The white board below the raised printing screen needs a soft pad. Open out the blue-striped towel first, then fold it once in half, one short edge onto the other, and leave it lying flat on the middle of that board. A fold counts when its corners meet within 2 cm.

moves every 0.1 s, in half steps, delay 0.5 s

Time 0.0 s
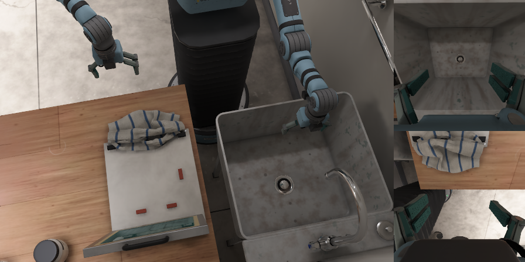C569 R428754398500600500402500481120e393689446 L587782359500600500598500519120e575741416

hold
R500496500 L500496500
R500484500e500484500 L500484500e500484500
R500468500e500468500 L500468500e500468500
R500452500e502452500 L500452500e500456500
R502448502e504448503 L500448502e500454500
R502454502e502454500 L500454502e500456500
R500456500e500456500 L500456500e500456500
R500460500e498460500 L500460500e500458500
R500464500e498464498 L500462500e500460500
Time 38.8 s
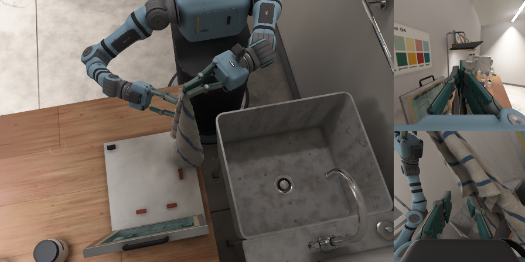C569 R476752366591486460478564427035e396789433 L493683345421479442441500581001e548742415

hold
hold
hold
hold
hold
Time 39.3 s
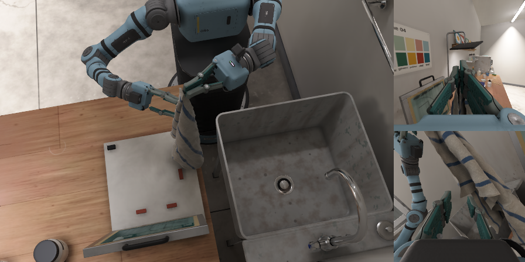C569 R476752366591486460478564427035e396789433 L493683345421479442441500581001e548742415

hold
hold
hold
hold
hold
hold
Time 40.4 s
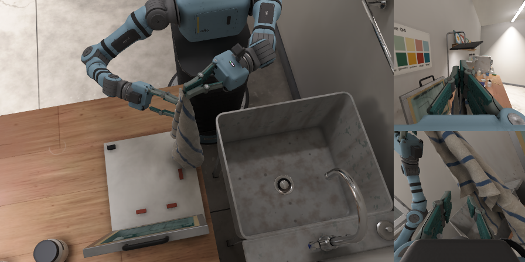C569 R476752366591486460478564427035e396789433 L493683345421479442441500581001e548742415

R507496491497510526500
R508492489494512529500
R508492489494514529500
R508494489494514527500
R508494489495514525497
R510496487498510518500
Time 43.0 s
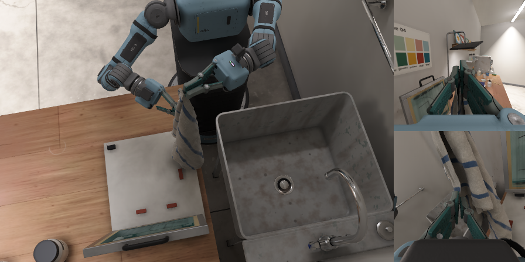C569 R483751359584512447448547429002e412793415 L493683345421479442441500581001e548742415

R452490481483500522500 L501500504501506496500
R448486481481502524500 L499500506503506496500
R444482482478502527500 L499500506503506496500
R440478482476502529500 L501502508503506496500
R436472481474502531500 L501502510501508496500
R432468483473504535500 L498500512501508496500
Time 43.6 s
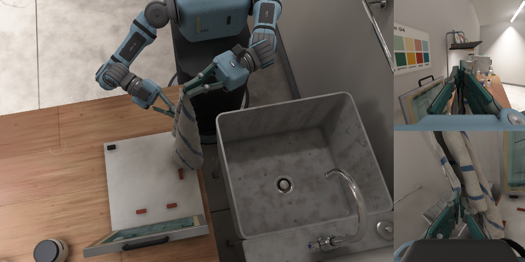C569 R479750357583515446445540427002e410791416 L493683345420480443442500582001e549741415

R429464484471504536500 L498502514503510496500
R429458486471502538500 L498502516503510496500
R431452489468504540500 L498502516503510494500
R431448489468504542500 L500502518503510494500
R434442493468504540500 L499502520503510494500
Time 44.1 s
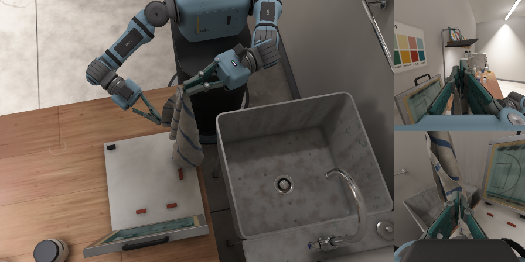C569 R464745352578523442438510422002e405782416 L493684347416483448447501585001e550738416

R438436498466504542500 L499502520503510494500
R443430500466504542500 L497502522503510494500
R447426503466504542500 L497502524501510494500
R455428506466504540500 L497502524501510496500
R460426509467504538500 L497502524503510496500
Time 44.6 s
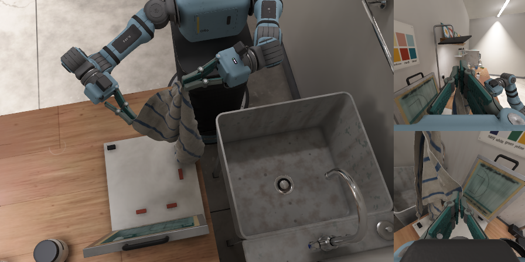C569 R445734349567531433442467426001e406770412 L492684351411488455455501589001e552735417

R466426512471504536500 L497502524503510496500
R470428512471504534500 L497502524503510494500
R476432513471504532500 L497504522503510494500
R480432515474504531500 L497502520503508496500
R486438516476504529500 L497500520501508496500
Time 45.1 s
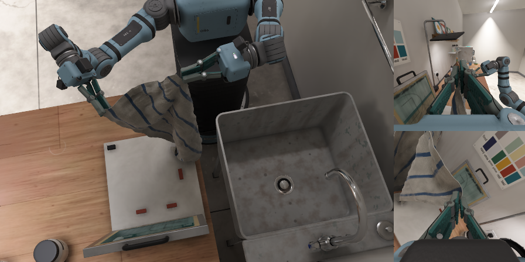C569 R429715349555532423462428443001e411754408 L491685356407493463463501593001e552734417

R490442515478504525500 L498502518501508496500
R492448515479504523500 L500502516502506498500
R496456514483502520500 L498500514502504498500
R499474508490502511500 L499500508
L499500504
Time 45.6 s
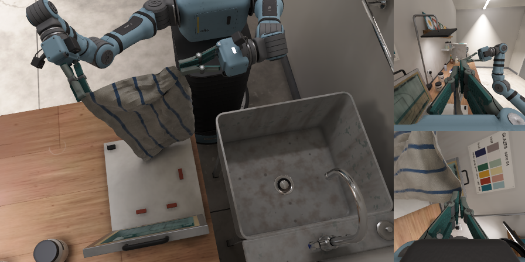C569 R421697352545527415487408464001e416738408 L490685362404498471471500596001e553732418

R500498500498500500500 L500500500500502500500
L500500500
hold
hold
hold
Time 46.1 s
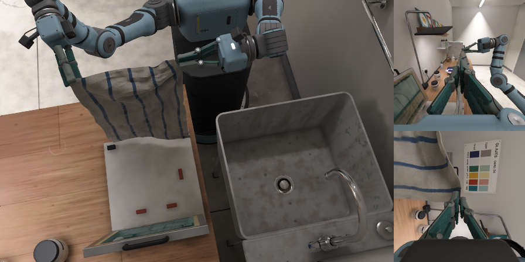C569 R420686356539521410504402479001e419729410 L489686366403500475475500597001e553732418

hold
hold
hold
hold
hold
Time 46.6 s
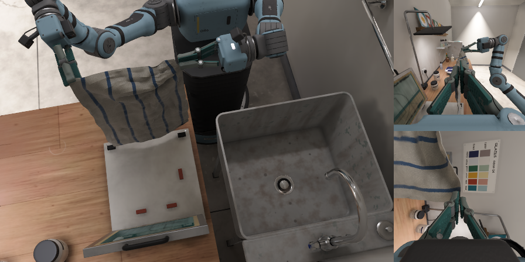C569 R419685356539521410504402479001e419730410 L489686366403500476476500597001e553732418

hold
hold
hold
hold
hold
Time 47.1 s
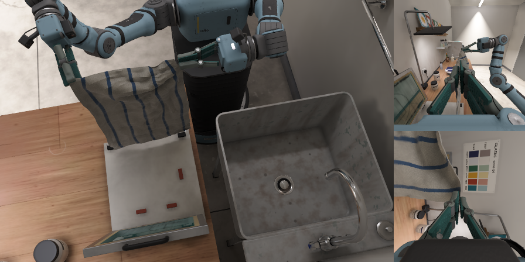C569 R419685356539521410504402479001e419730410 L489686366403500476476500597001e553732418

hold
hold
hold
hold
hold
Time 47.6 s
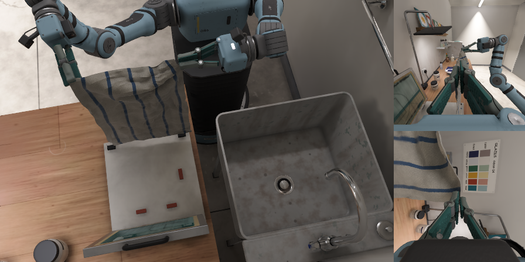C569 R420685356539521410504402479001e419729410 L489686366403500476476500597001e553732418

hold
hold
hold
hold
hold
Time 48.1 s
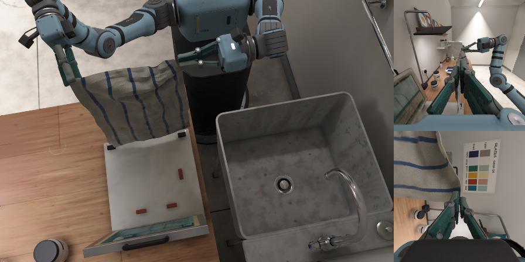C569 R420685356539521410504402479001e419729410 L489686366403500476476500597001e553732418

hold
hold
hold
hold
hold
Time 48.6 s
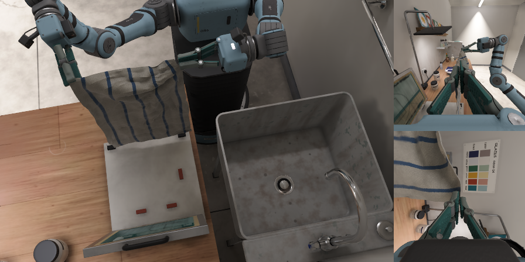C569 R420685356539521410504402479001e419729410 L489686366403500476476500597001e553732418

hold
R490500517494502499500 L500498518501504494500
R477500533488504498500 L497496536502508488500
R474502545486504498500 L494496546502512486500
R475502549488504498500 L491496549502514484500
R479502550490504501500 L493498552502514486500
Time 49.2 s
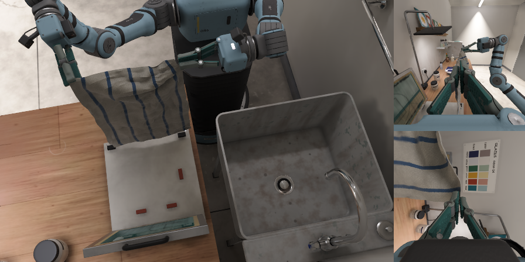C569 R420685356539521410504402479001e419729410 L489686366403500476476500597001e553732418

R483502550490504501500 L495498552502514488500
R488504557492504499500 L494500558501516490500
R491506565492504499500 L491502565499518490500
R490506575492506499500 L490506573497522490500
R491510584494506499500 L489508581497526492500
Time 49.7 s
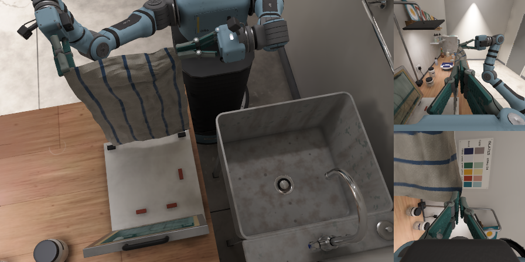C569 R414686364535511407502401488001e412736412 L488685374402510483483500599001e553727420

R491512584494506499500 L489512581495526491500
R494514576494506499500 L490514575495526493500
R495518566496508499500 L493516564497522494500
R495520550500508500500 L494518548497518495500
R499522524504506501500 L497522524498512498500
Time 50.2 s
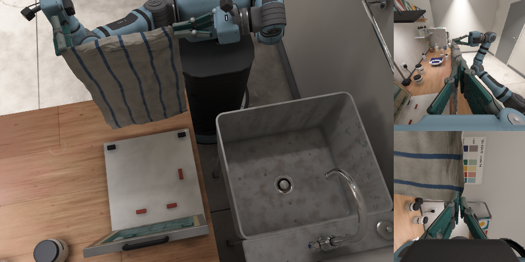C569 R411687380529503404500400497001e402743419 L486685390402519497497501600001e551726421

R502526502508506503500 L502528502502506498500
R505534480514506504500 L504536482506500499500
R506542469518506504500 L504544468506500499500
R507548461522504503500 L505550460504500499500
R506552456524502503500 L506554454504498499500
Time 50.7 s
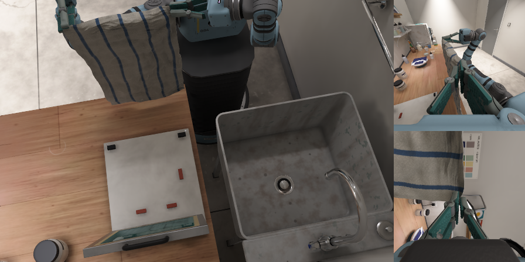C569 R409691399521498402499400502001e394747431 L483689408404525514516505599001e548730419

R505556448525500505500 L507558448504496501500
R506560440525500505500 L508562443502492502500
R509564431528498504500 L511566433501488506500
R510568423528494504500 L512570427501484508500
R510568423524494503500 L512570425499484506500
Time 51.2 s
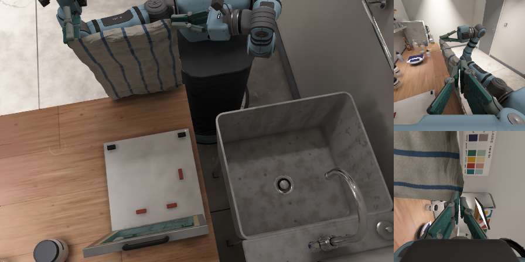C569 R410701394516511402502401489001e392751433 L483699403405525517518501598001e547740416

R512570423520496503500 L514574427499484504500
R512570427516496500500 L514572429500482502500
R512570425516494500500 L514572429500482502500
R512572425514494500500 L514572427500482502500
R514572423512494498500 L514574427500480502500
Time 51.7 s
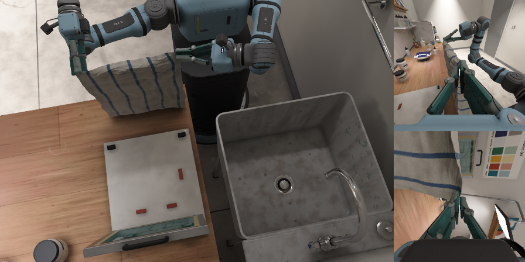C569 R412717376517534408507406466001e393756429 L486716387402520509510500600001e548756412

R514572425510494497500 L514572429500478500500
R512574425508496499500 L514574429500476500500
R512572425508498501500 L514572429500476500500
R514574423508498501500 L514572429500476500500
R516574424506498501500 L515570431500474500500
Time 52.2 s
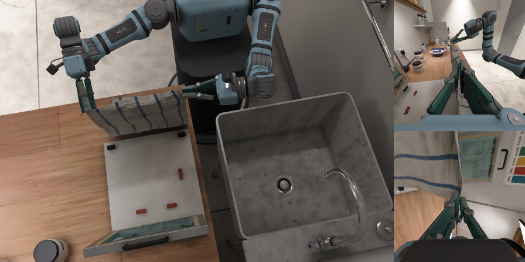C569 R415736356522549416510413452001e397765422 L490736367401516495495500600001e550770412

R517578422506500501500 L518572430500470498500
R518578424504500501500 L518570430500468498500
R520578424504500501500 L518572430500466498500
R520576428504500501500 L519568434500466498500
R521572432504502501500 L518566440500468498500
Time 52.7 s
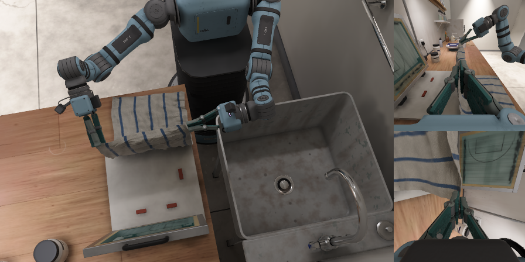C569 R419755335527556422511417445001e406774413 L493756348404515476476500597001e551778413

R520566440 L517562448500470498500
R519562448500502502500 L514558455500472498500
R516554456 L513550463502476498500
R516550460 L510548469502478498500
R517546466500504502500 L512546473503480496500
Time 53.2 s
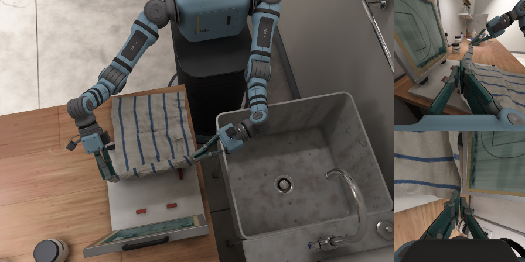C569 R424777314529560426512420441001e419779403 L498776330414516451451500587001e551784415

R516542468499504504500 L511542475503480496500
R516536474499504504500 L511536479505482497500
R517530482499504504500 L510532485505486497500
R510518489 L507518493
L502504498
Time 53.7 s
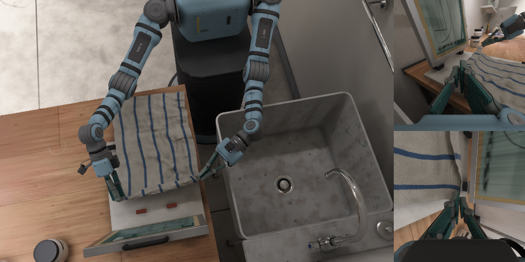C569 R429793301529561426512421440001e429778398 L502792319427518434433500574001e550787416

L500498500500498500500
R502500502
hold
hold
R500498500
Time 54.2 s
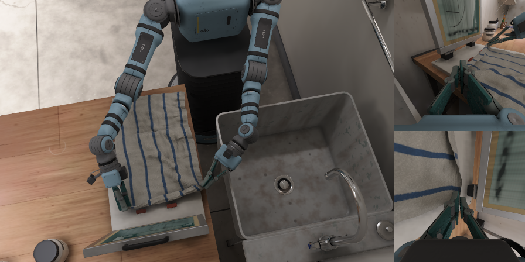C569 R433802295525561425512421440001e434776395 L504801314437522426424500565001e549787417

hold
hold
hold
hold
hold
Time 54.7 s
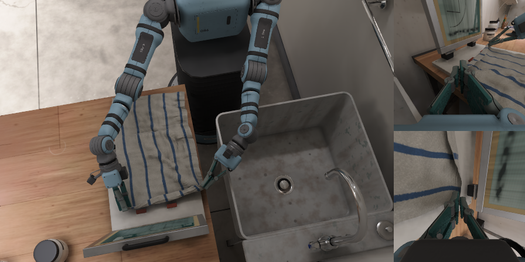C569 R433802295525561425512421440001e435776395 L504801314437522425423500564001e548788417

R498474502 L500478498498500502500
R495450503498500500500 L498454498495500503500
R495436507496500499500 L498440498493500505500
R495434507 L498440498493500505500
R495432505496500497500 L498436498491500507500
R497428506494500497500 L498432500491500509500
R497422506492500499500 L498424500491500509500
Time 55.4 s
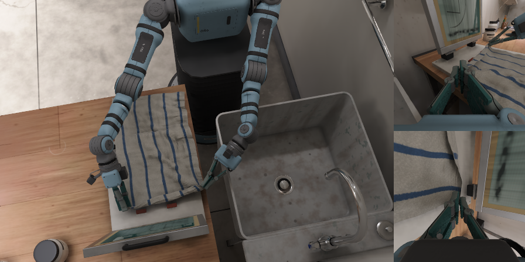C569 R433801295525561425512421440001e434775395 L504800314437521425423500564001e548787417

R497416508490500501500 L500418500489500509500
R497406508488502500500 L500410500486498510500
R499404508488504498500 L500406500486498512500
R499410508488504498500 L500410500486500512500
R499418506488502500500 L500420500488500511500
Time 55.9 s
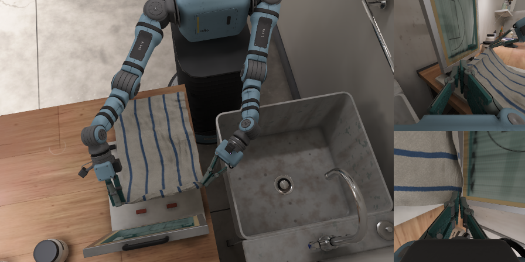C569 R431782296526558423511419443001e433770395 L504783313436513424423500564001e548785416

R499426504490500499500 L500426500488500511500
R499434504490500499500 L500432500489500509500
R499438504490500499500 L502440500491500507500
R499440504492500499500 L502444500491500507500
R501444504492500499500 L500448502491500509500
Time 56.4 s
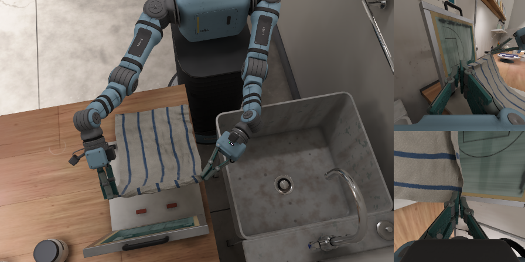C569 R431759298524550417509413451001e432762395 L503760313436499423423500564001e548778414

R501450504492502499500 L500450502491498509500
R500456502494500499500 L500456502493498507500
R500462502494500499500 L500462502493500505500
R500478502 L500480502
hold
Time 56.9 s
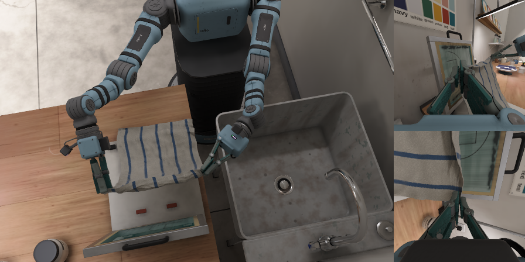C569 R430741300525543413508410458001e433752395 L503742313436488424423500564001e548770412

hold
L500500500
hold
hold
hold
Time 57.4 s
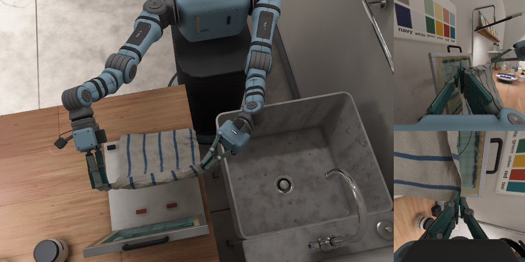C569 R430730300525538411507407463001e434745396 L503732313437479425423500564001e548765412

hold
hold
hold
hold
hold
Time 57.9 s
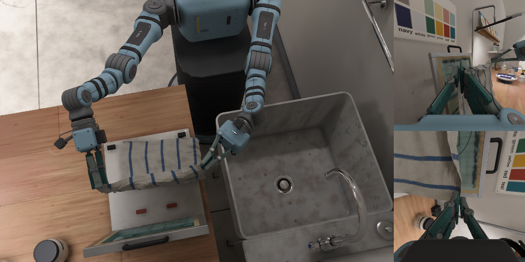C569 R430730300525538411507407463001e434745396 L503732313437479425423500564001e548765412

hold
hold
hold
hold
R505516495502500500500 L505516495505496497500
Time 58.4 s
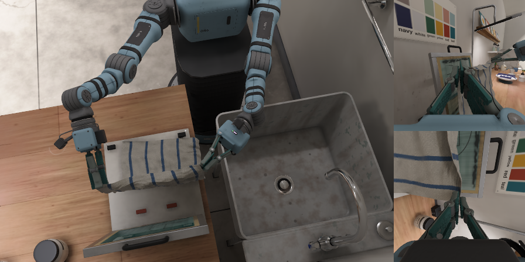C569 R430730300524538411507407463001e434745396 L503732313437479425423500564001e548765412

R507536491506500501500 L510534489511492491500
R510546487508500501500 L510544485514492490500
R508546489508500501500 L508544487512492489500
R507546493508500501500 L508544489511494491500
R507546495508500501500 L505546491509496493500
R507548495508498501500 L505548493507498495500
R505550497508498501500 L505550493507498495500
R505550497508498501500 L505552495
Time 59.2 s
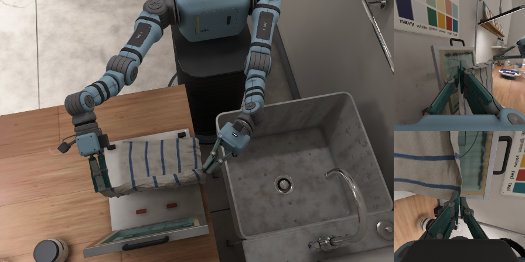C569 R431736298524541412508409460001e435747396 L505738311439487422421500561001e548766412

R502552498508498501500 L503554494505500497500
R502550498508496499500 L503552496
R502548500508496499500 L502550498502500498500
R502530500 L502530500502500498500
R500510502 L502512500
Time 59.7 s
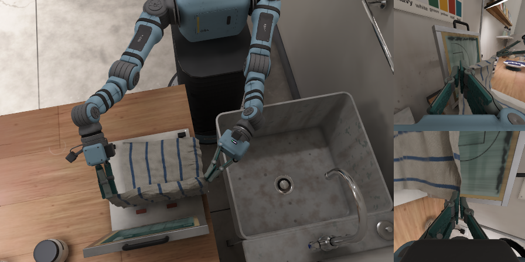C569 R433749296524547415509412454001e435753394 L506750309442497419419500558001e548770412

R500498502502500500500
hold
hold
L500500500
hold
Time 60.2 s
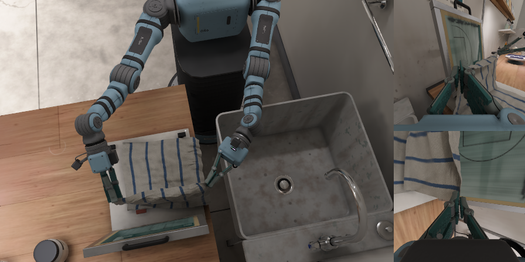C569 R434762296527552419510415448001e435758394 L507763308442500419419500558001e549775413

hold
hold
R497500520502498500500 L498498516497508494500
R497502538504498499500 L498500530494514485500
R496506546506498499500 L497504538491518481500
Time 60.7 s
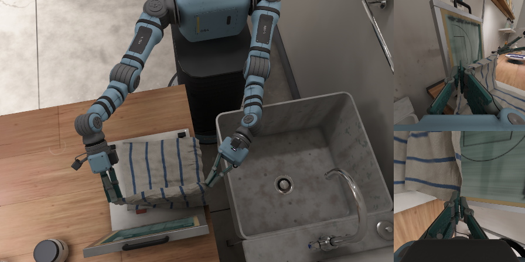C569 R433762296526553420510415448001e435757394 L507763308442500419419500558001e549775413

R497510550508496499500 L496506544489522478500
R495512552510494499500 L498508546487524476500
R495514554510494499500 L498512546487526474500
R496518558510496499500 L495518550486532472500
R493524564510496499500 L494522556482536469500
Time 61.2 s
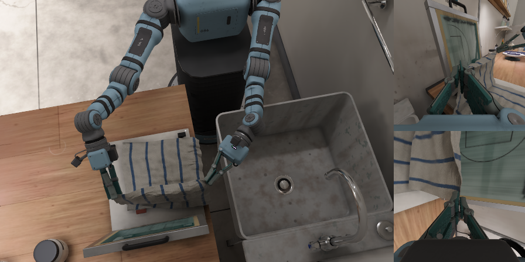C569 R433762300527554420510416447001e433762395 L506763311438502422422505562001e549778414

R493532568510496499500 L496530562478540469500
R493538570512496500500 L493538564476542468500
R493542566512494500500 L494542560474540470500
R494544562512494498500 L494544558474540470500
R494544558510496497500 L495546554475536474500
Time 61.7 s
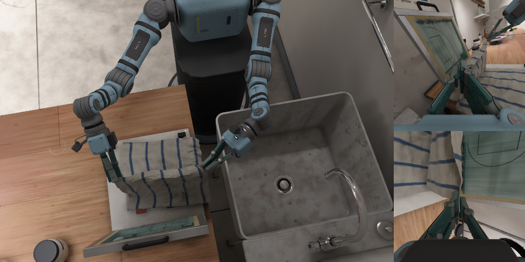C569 R432765314528559424511420441001e425773399 L505766323424510436441529575001e552784415

R496546556510496499500 L495548550475532476500
R497546552508494499500 L496548548475528478500
R498546548508494497500 L496550544476528481500
R498546542508496497500 L497548540478526483500
R499542536508498499500 L498546532480522483500
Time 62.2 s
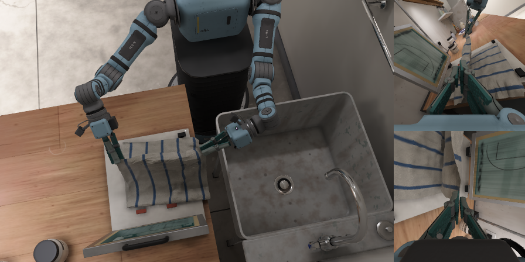C569 R429775331530565430513425436001e412783410 L504776338410522461480558579001e555787416

R500538530506498501500 L498542526484520486500
R501536524506498501500 L499538520485518488500
R502532518506498501500 L500534514487516490500
R500528514 L498530512491514493500
R501516510 L499518506495508495500
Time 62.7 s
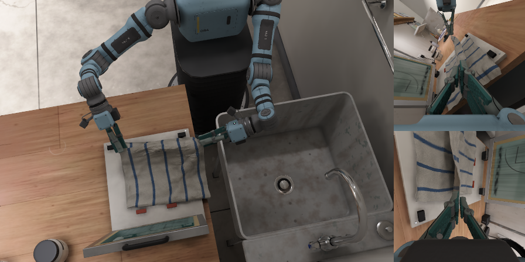C569 R429787343533569435514429431001e398784428 L502789350408533478511575565001e554793418

hold
R500500502502500500500
hold
hold
hold
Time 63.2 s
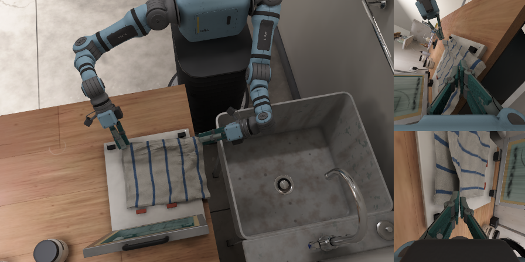C569 R429797349533571438515431429001e391778437 L502799355409539488528581552001e554795419

R499510506504498501500 L501510506496504497500
R497524510510498503500 L503520510493506493500
R497528510512498504500 L502524512493506493500
R497524508510498503500 L503522510495506493500
R497520506508500503500 L503518508497504494500
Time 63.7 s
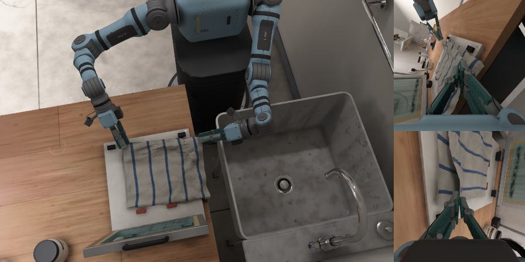C569 R429798350533572439515432428001e391778438 L502800355409540488530581551001e553795419

R499516504508500501520 L503514506499502494520
R499504504506498501500 L503504505
R499494504504498501500 L504494501500500498500
R498492502504500503500 L502492500
R500494502504500503500 L504496501
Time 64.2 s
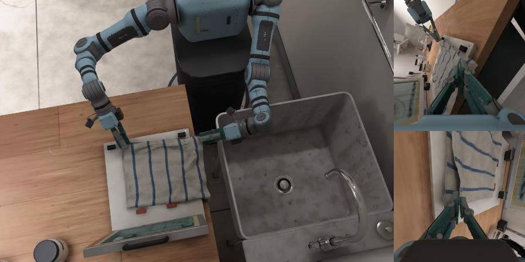C569 R428803351532576444517437424001e392781437 L502804357411544490535582546001e553797420

R496488512504498501500 L516494502
R493482521504498501500 L530488504
R493476525506498501500 L537484507
R495472524506500503506 L539482507500500500503
R502468512502512502500 L544474506
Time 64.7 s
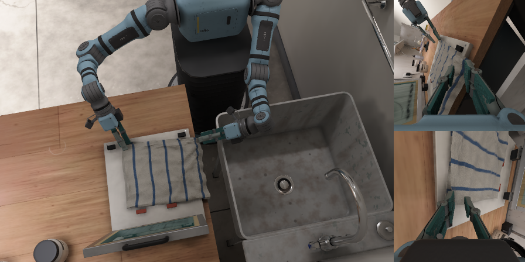C569 R428804352532579448519441421022e394784434 L503805358412547491538581545021e553797421

R510466503500524500510 L550466507500500500505
R517462496500530500500 L551460509
R519460494500532502507 L553456509
R519460493500534502500 L553454509500502500503
R517462490502532500500 L551456509
